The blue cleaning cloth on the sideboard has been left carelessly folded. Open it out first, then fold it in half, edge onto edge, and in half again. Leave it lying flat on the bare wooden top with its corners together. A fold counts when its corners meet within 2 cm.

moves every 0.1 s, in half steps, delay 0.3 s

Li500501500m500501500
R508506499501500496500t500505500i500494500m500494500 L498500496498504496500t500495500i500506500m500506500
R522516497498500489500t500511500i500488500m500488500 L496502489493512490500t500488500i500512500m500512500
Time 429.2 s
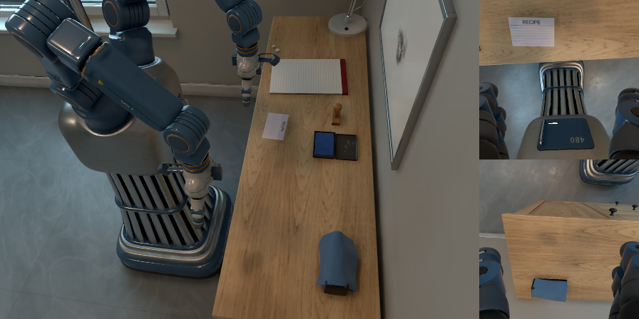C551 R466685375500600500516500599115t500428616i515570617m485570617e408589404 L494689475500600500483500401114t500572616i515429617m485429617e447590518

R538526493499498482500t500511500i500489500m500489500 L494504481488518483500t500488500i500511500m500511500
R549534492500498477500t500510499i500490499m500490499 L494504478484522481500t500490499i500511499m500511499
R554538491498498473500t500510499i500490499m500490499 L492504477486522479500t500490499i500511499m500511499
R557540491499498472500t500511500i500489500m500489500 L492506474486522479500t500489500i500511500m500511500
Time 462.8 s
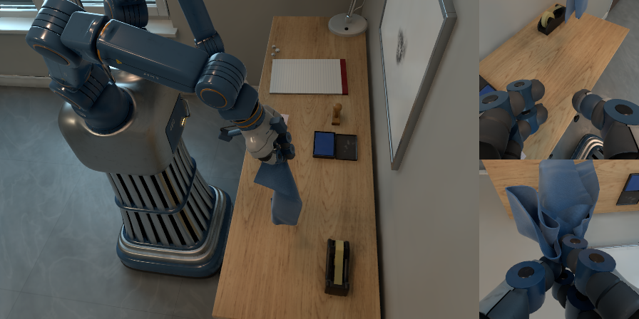C551 R510652375544590500523489597000t500496616i518507619m482499615e414592403 L487695450538562431412500452025t500525616i515477617m485477617e440590503

hold
hold
hold
hold
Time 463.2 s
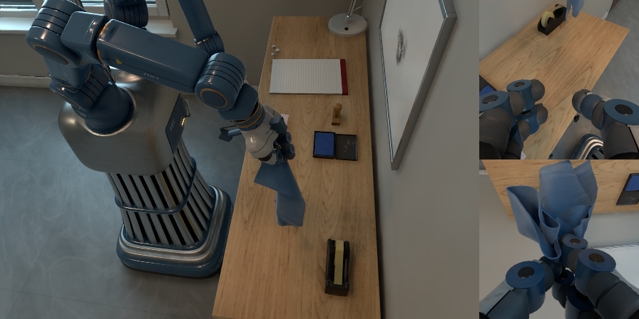C551 R510652375544590500523489597000t500496616i518507619m482499615e414592403 L487695450538562431412500452025t500525616i515477617m485477617e440590503

hold
hold
hold
hold
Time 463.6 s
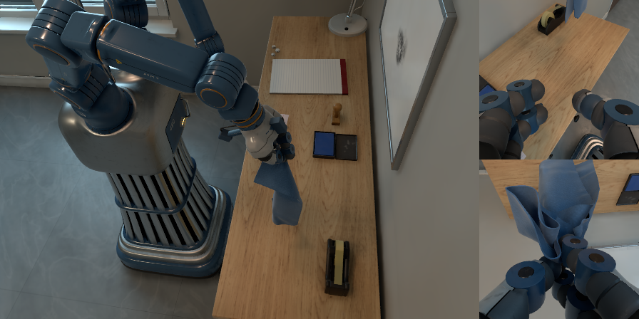C551 R510652375544590500523489597000t500496616i518507619m482499615e414592403 L487695450538562431412500452025t500525616i515477617m485477617e440590503

hold
hold
hold
hold
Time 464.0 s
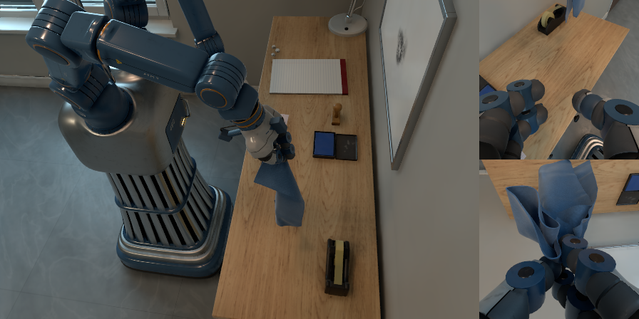C551 R510652375544590500523489597000t500496616i518507619m482499615e414592403 L487695450538562431412500452025t500525616i515477617m485477617e440590503

hold
hold
hold
hold
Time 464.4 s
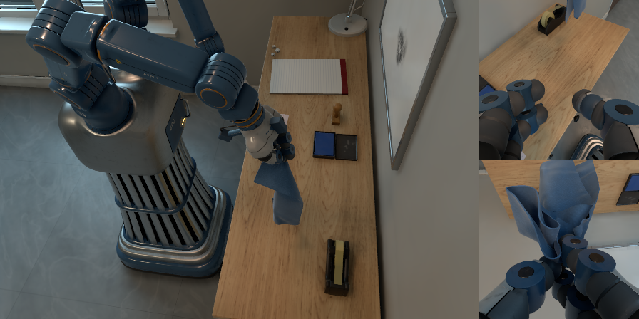C551 R510652375544590500523489597000t500496616i518507619m482499615e414592403 L487695450538562431412500452025t500525616i515477617m485477617e440590503

hold
hold
hold
hold
